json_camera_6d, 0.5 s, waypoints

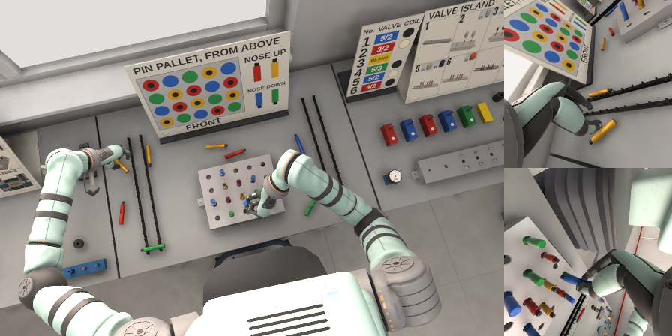R -9 94 971, -61 -3 79, -11 99 -4, 1, tips 14 30 104, 13 50 106, 6 37 56. L -384 -18 1074, 1 26 96, -68 71 -19, 14, tips 12 -21 104, 13 -58 105, 5 -37 62. Base. Camera 1088, 0 -26 -97
{"right": {"position": [-0.009, 0.094, 0.971], "rotation": [0.785, 0.108, 0.609, -0.107, 0.993, -0.039], "gripper": 0.001, "thumb": [0.014, 0.030, 0.104], "index": [0.013, 0.050, 0.106], "middle": [0.006, 0.037, 0.056]}, "left": {"position": [-0.384, -0.018, 1.074], "rotation": [0.730, 0.658, -0.185, -0.683, 0.705, -0.188], "gripper": 0.014, "thumb": [0.012, -0.021, 0.104], "index": [0.013, -0.058, 0.105], "middle": [0.005, -0.037, 0.062]}, "base": [0.000, 0.000, 0.000]}

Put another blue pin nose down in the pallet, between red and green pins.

{"right": {"position": [-0.015, 0.123, 1.002], "rotation": [0.725, 0.032, 0.688, -0.017, 0.999, -0.029], "gripper": 0.000, "thumb": [0.013, 0.035, 0.104], "index": [0.013, 0.045, 0.105], "middle": [0.006, 0.037, 0.056]}, "left": {"position": [-0.410, -0.019, 1.088], "rotation": [0.731, 0.658, -0.180, -0.682, 0.705, -0.193], "gripper": 0.014, "thumb": [0.013, -0.020, 0.104], "index": [0.013, -0.057, 0.105], "middle": [0.005, -0.036, 0.062]}, "base": [0.001, 0.000, 0.000]}
